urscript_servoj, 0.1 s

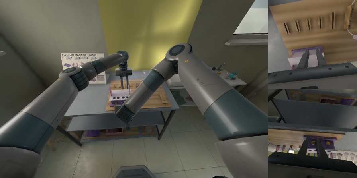R joints 100 1 -125 126 -139 86 -40, 549 28 50, 70 2 -71, 2 100 5, 30. L joints 85 7 -84 53 89 -97 -133, 720 40 83, -16 -1 -99, 2 -100 1, 30. Torso joints 618. Base. Head -3 42. Camera 140 -4 590, 74 -4 -67, -5 -100 0
servoj([1.7460, 0.0184, -2.1832, 2.1925, -2.4320, 1.5002, -0.6930]) # right
rq_move(196) # right
servoj([1.4797, 0.1217, -1.4601, 0.9216, 1.5603, -1.7002, -2.3194]) # left
rq_move(196) # left
set_torso([0.618])
set_base([0.000, 0.000, 0.0000])
set_head([-0.0533, 0.7334])

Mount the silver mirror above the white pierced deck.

servoj([1.6936, 0.1436, -2.0918, 2.2916, -2.4595, 1.6070, -0.4100]) # right
servoj([1.5633, 0.2318, -1.4307, 1.1769, 1.5283, -1.6973, -2.1752]) # left
set_base([0.000, 0.000, 0.0003])
set_head([-0.0509, 0.7335])
